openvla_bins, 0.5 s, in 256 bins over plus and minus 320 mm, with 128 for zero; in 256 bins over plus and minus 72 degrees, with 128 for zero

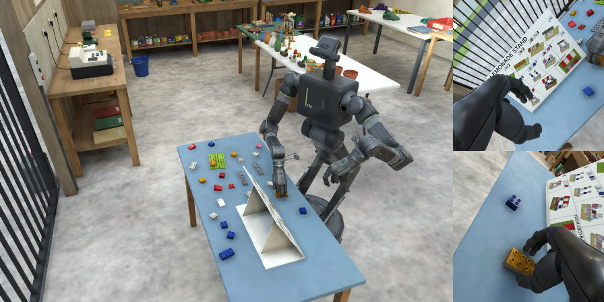R 304 225 1856, 2 83 56, 5 56 -83, 39, tips 15 19 124, 23 73 125, 6 74 125, -10 40 66, -22 39 60. L 475 137 1472, 3 83 56, 100 -5 2, 47, tips 15 -15 124, 24 -78 125, 7 -77 125, -10 -40 66, -21 -39 59. Base. Camera 1260, -3 -83 -56

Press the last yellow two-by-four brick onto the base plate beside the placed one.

128 130 130 128 128 128 68 128 130 128 128 125 128 128 125 128 128 128 128 128 128 128 128 128 128 128 128 128 126 128 128 128 128 128 128 128 128 128 128 128 128 128 128 128 128 128 128
